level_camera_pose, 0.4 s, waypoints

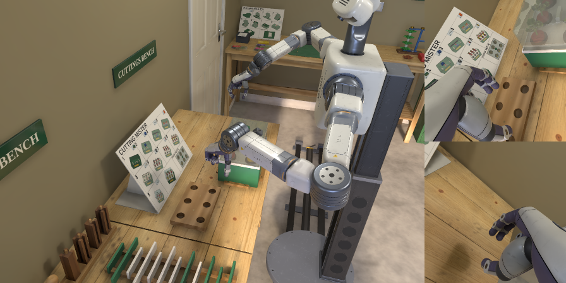R 151 749 1596, 0 100 0, -98 0 21, 39, tips 15 20 124, 24 74 126, 6 74 125, -10 40 66, -21 40 59. L 48 750 993, 0 100 0, 49 0 -87, 65, tips 15 -7 125, 24 -87 126, 6 -87 125, -10 -41 66, -21 -39 59. Base. Camera 1771, 1 54 84, 100 -2 0
R538687649500600500402500521039t500500500i500500500m500500500r500500500l500500500 L512687498500600500549500413065t500500500i500500500m500500500r500500500l500500500 B500500500

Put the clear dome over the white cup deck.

done
